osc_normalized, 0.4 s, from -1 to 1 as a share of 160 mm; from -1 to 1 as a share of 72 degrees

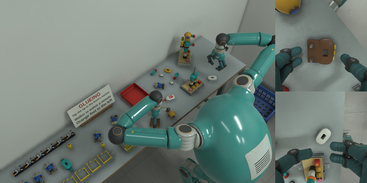R 358 -345 120, -1 -1 -100, -100 1 1, 29, tips 0 -24 130, 12 23 131, -12 22 130. L 357 181 36, 0 0 -100, -67 74 0, 75, tips 0 47 145, 12 -45 146, -12 -45 146. Base. Camera -266 797 1475, 47 -38 -80, -65 -76 -3

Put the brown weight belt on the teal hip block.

[0.000, 0.000, 0.000, 0.000, 0.000, 0.000, 0.53, 0.000, 0.000, 0.000, 0.000, 0.000, 0.000, 0.000, 0.000, 0.000, 0.000, 0.001, -0.122, 0.000, 0.000, 0.000, -0.20, 0.000, 0.000, 0.000, 0.000, 0.000, 0.000, 0.000, 0.000, 0.000, 0.000, 0.000, 0.000]
